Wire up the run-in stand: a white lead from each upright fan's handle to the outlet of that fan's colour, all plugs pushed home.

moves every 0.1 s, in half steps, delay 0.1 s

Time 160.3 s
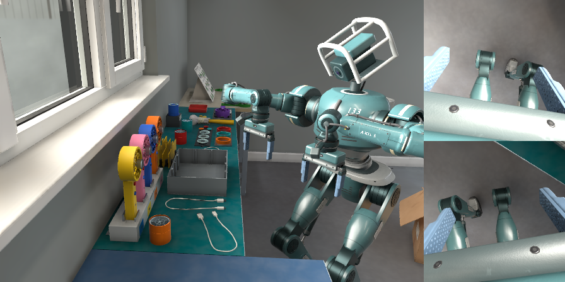C520 R546622549500600500438500578110e524578619 L587623485500600500437500578110e655578451

hold
B502501497
B506503488
B513505475
B520507462
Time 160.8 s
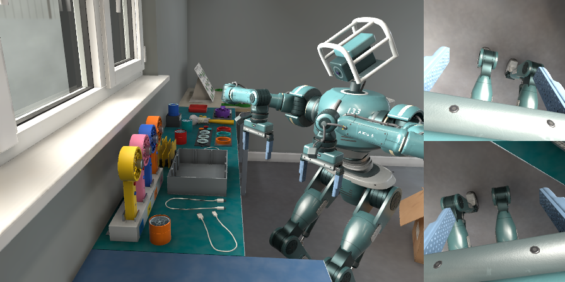C520 R544622551500600500441500581110e524578621 L583622484499600500440500580110e649578449

B526510451
B531512442
B535513434
B538513428
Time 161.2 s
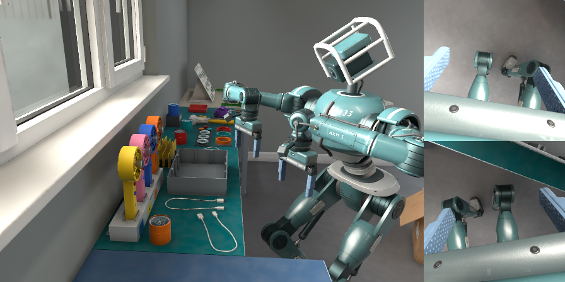C520 R534622556500600500455500589110e526578630 L561623485499600500454500589110e620578439

B540514424
B541514423
B541514423
B539514425
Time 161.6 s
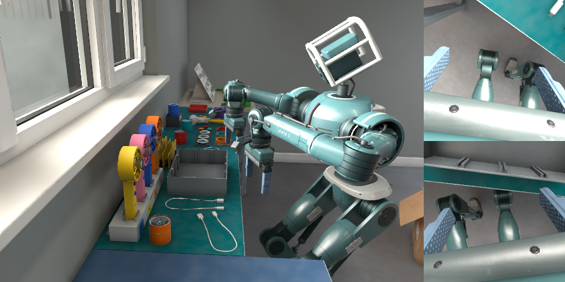C520 R521622568500600500477500597110e530578641 L531623491500600500476500597110e578578433

B536513431
B532512437
B528510446
B523508457
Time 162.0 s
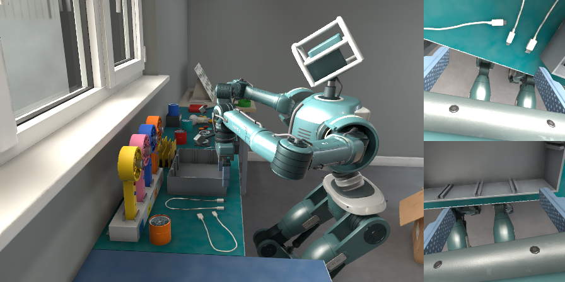C520 R513622579500600500495500600110e536578649 L508623502500600500494500600110e544578436

B517506468
B510504480
hold
hold
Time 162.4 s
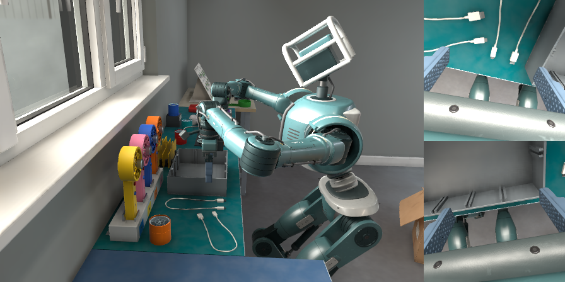C520 R510622583501600500502500600110e538578652 L501623507500600500501500600110e532578439

R502500496500500500460 L498500496500500500470 B500500500
R502506478500500502460 L486504481500500502500
R502512452500500502460 L473510462501500506500
R505518425500502504460 L459516441501502510500
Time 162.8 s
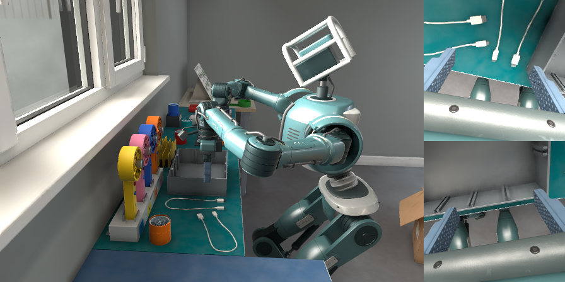C520 R511623579500600500502500600088e535579648 L498624503498600501501500600087e533579436

R508522407501502506460 L447518428499502514500
R507524397501502508460 L441518421499502514500
R507522399501502506460 L441518421501502514500
R507518417499500506460 L441518419501500514500
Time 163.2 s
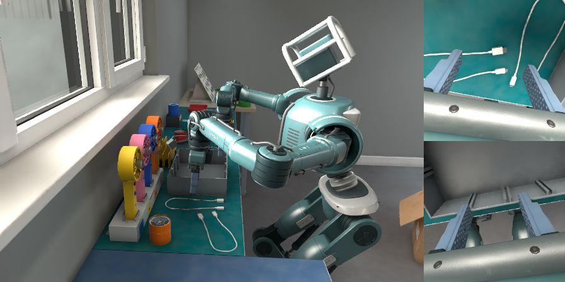C520 R512628558495600501504499600052e524579631 L486627487488599501503499600080e540583429

R505514439498500504460e479496446 L443518421499500514500e530508473
R503508468498500502460 L443518421499502514500e526504478
R501502488500500500466 L443516423499502514500
L452516436499500512500
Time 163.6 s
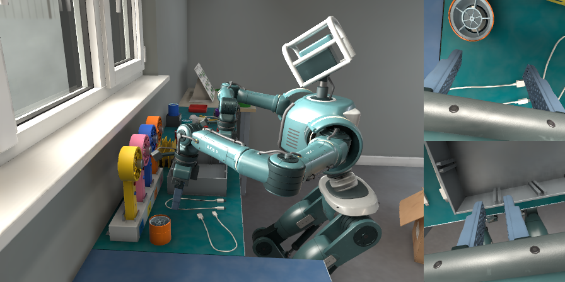C520 R513630549493600501504500600016e521578623 L474631470478598501504500600080e546585424

L464512453499500510500
L482506474
hold
L500498500
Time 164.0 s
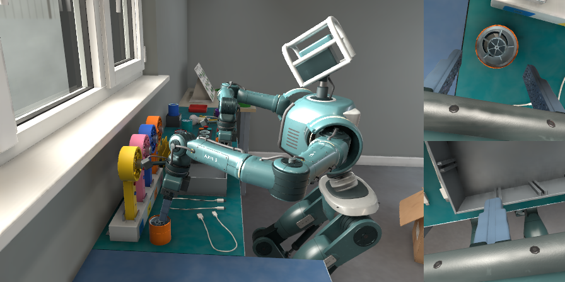C520 R513630549493600500504500600000e521578623 L469633464474597501504500600080e547586423

hold
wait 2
R496518500 L496514502
R494540501 L492528505
R494560503 L488540505
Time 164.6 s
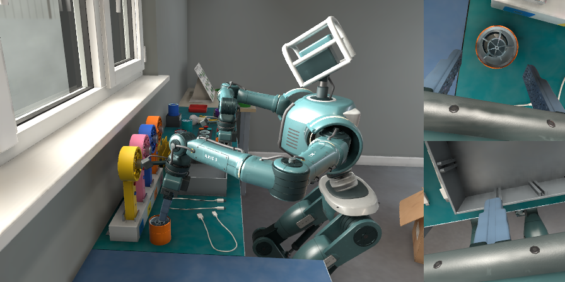C520 R513633549493600500504500600000e521580623 L469635464474597501504500600080e546587423

R498566502 L486546503
R514548501 L488550501
R532522499 L488548501
R540504498 L490538501
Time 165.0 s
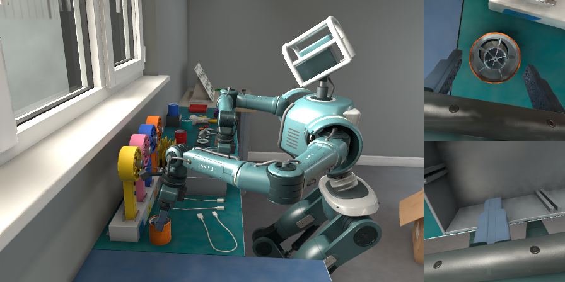C520 R514644550493600500504500600000e521585624 L466644464474597501504500600080e544591425

R544502498500500500500 L492528499500500500481
R538500499 L496516500
R532496497 L500506500
R518474498 L506498495
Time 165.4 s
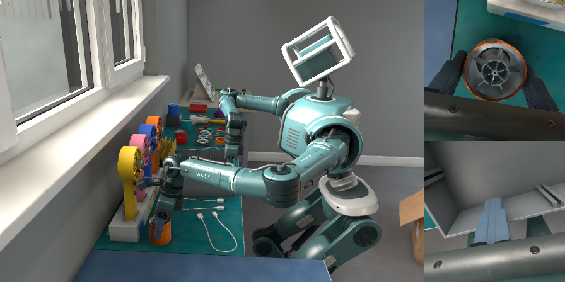C520 R521644550492600500504500600000e521585623 L464650464474597501504500600064e543592425

R506450499 L511496489
R498436500 L519496482
R494438501 L520496480
R496462500 L520498480
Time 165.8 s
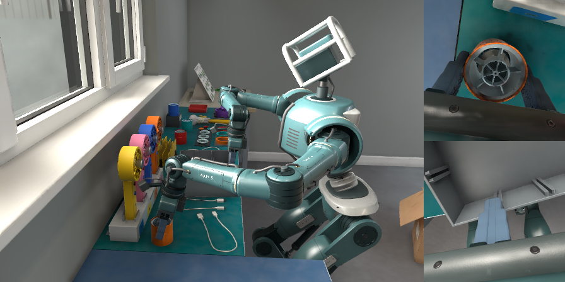C520 R522633549493600500504500600000e521579623 L467649462474597501504500600064e547592423

R498486500 L519500482
L515502485
L511502489500500500514
hold
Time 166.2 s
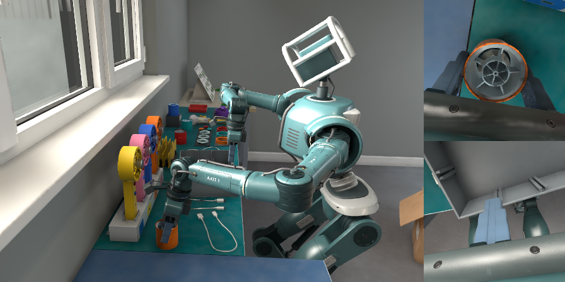C520 R521630549493600500504500600000e521578623 L471649458474597501504500600064e551592420

hold
hold
L502496500
L508474499e506486495
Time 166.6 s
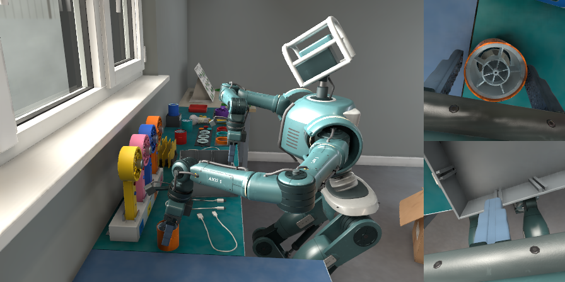C520 R521630549493600500504500600000e521578623 L471649458474597501504500600078e551592420

L514448499e511476491
L516436499
L516440499
L510462501
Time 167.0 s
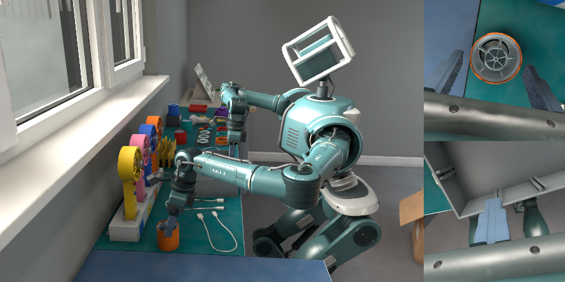C520 R521630549493600500504500600000e521578623 L474639458474597501504500600078e553588418

hold
L500500500
hold
L502500502500502500460
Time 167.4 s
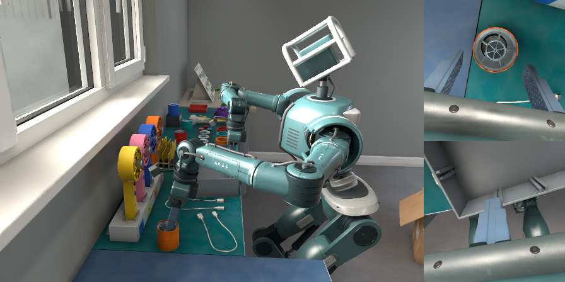C520 R521630549493600500504500600000e521578623 L475635458474597501503500600078e554587418

L509494515500514500460
L517488531502530498460
L528482546502546498463
L535482557504556498500
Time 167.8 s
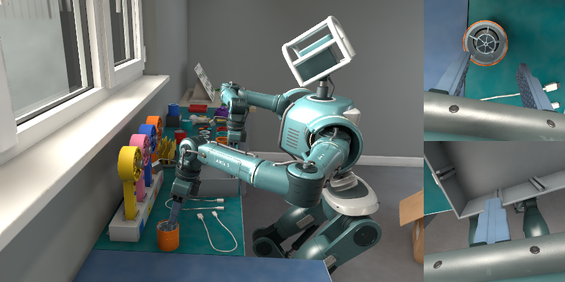C520 R521630549493600500504500600000e521578623 L478633464476597507524499597051e554587418

L540494563504562500500
L540510565504562500500
L538520565506562501500e500502502
L538528563507562505500
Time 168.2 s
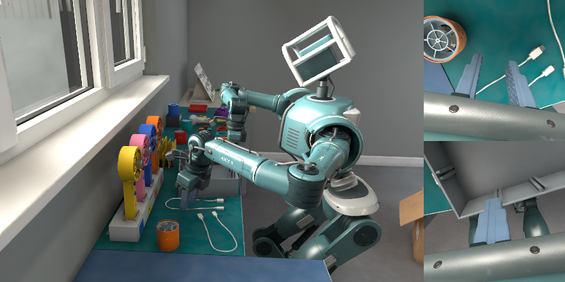C520 R521630549493600500504500600000e521578623 L487634477482596519565497576032e554588418

L535536557507562507500
L533544551509560507500
L526540544509552507500
L519530530507538507500
